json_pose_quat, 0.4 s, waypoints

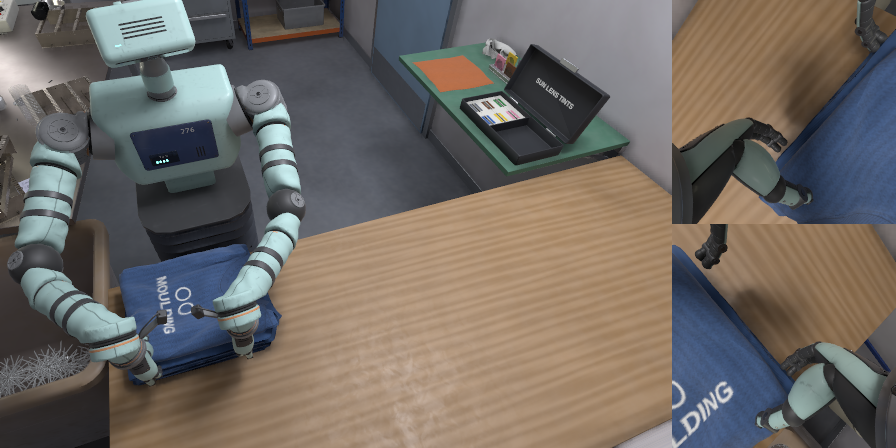R 530 -154 111, -71 -4 -71, 71 4 -71, 61, tips 12 3 104, 17 76 105, 4 76 105. L 540 39 111, -71 4 -71, -70 4 71, 61, tips 13 -2 104, 18 -76 105, 3 -76 105. Base. Camera 1014 66 985, -61 25 -75, 35 94 3
{"right": {"position": [0.530, -0.154, 0.111], "rotation": [0.263, -0.637, -0.670, 0.277], "gripper": 0.061, "thumb": [0.012, 0.003, 0.104], "index": [0.017, 0.076, 0.105], "middle": [0.004, 0.076, 0.105]}, "left": {"position": [0.540, 0.039, 0.111], "rotation": [0.264, 0.636, -0.670, -0.279], "gripper": 0.061, "thumb": [0.013, -0.002, 0.104], "index": [0.018, -0.076, 0.105], "middle": [0.003, -0.076, 0.105]}, "base": [0.000, 0.000, 0.000]}

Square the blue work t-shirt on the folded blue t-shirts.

{"right": {"position": [0.520, -0.154, 0.094], "rotation": [0.280, -0.630, -0.662, 0.294], "index": [0.017, 0.077, 0.105], "middle": [0.004, 0.077, 0.105]}, "left": {"position": [0.531, 0.039, 0.095], "rotation": [0.279, 0.629, -0.664, -0.293], "index": [0.018, -0.075, 0.105]}}
